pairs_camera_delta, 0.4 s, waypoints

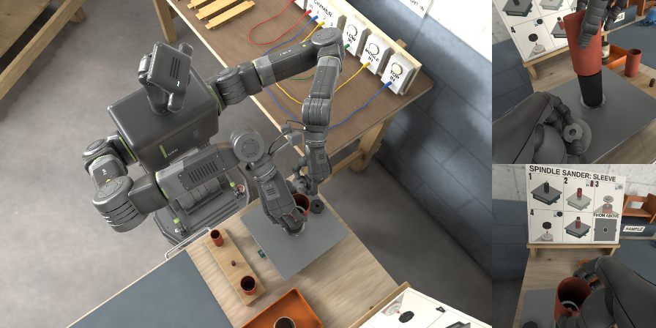R 129 104 900, 51 31 80, 15 89 -44, 46, tips 15 16 124, 21 77 125, 4 78 126, -13 71 122, -28 73 109. L 157 60 1056, -32 57 76, -43 -80 42, 13, tips 18 -28 106, 17 -66 108, 7 -45 63, -10 -43 56, -22 -42 51. Base. Camera 1099, -5 -43 -90

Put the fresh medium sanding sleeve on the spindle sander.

R: position x=+1 y=+19 z=+41 rotation rx=+0.1 ry=-0.7 rz=+0.3 grip=-15 thumb thumb_x=+0 thumb_y=+17 thumb_z=-3 index index_x=-1 index_y=-9 index_z=-1 middle middle_x=+0 middle_y=-10 middle_z=-2 ring ring_x=+0 ring_y=+0 ring_z=+0 little little_x=+0 little_y=+0 little_z=+0 | L: position x=+0 y=+0 z=+0 grip=-13 thumb thumb_x=+1 thumb_y=-11 thumb_z=-4 index index_x=+2 index_y=+10 index_z=-4 middle middle_x=+0 middle_y=+0 middle_z=+0 ring ring_x=+0 ring_y=+0 ring_z=+0 little little_x=+1 little_y=+1 little_z=+0 | base forward=+0 left=+0 turn_left=+0.0
